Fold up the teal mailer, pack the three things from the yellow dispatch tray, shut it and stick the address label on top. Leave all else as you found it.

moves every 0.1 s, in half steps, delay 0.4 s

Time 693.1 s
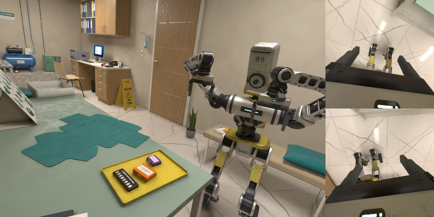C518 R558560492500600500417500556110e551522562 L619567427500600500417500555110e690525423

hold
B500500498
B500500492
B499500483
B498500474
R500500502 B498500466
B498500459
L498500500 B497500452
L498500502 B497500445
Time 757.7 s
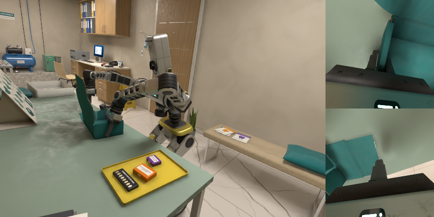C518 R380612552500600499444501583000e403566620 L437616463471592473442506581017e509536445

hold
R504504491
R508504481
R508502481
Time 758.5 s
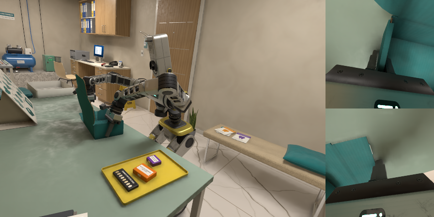C518 R381619550500600500444500583000e403567619 L437616463471592473442506581017e509536445

R509458483
R512458478
R512472478496498497500
R495526505493498495500
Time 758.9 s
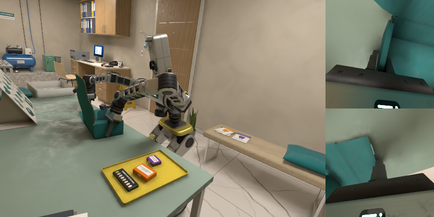C518 R381613550499600501444499583000e402565618 L437616463471592473442506581017e509536445

R478578528489500492500
R486568518489500492500
R503522493491500494500
R510482480489500494500
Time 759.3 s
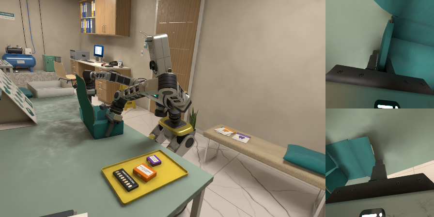C518 R382610549501600499443501582000e402564617 L437616463471592473442506581017e509536445

R512464478485500491500
R518454471484500489500
R523456464486500489500
R527464456487500491500e496486487
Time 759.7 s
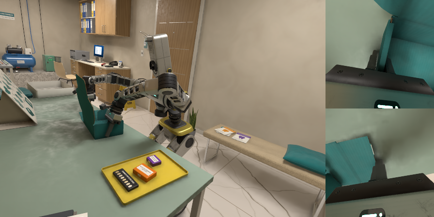C518 R381617550506600492443510582000e403568621 L437616463471592472442506581017e509536445

R530476451487500491500e495486483
R529486453489500492500
R524490462491500492500
R513496476495500495500
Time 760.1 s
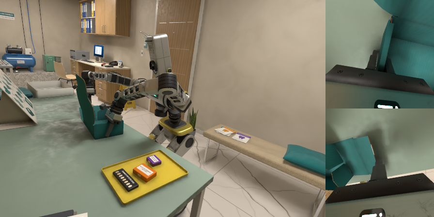C518 R385606545512598482445521580000e403565620 L436616463471592473442506581017e509536445

R503500493
hold
R498502498
hold
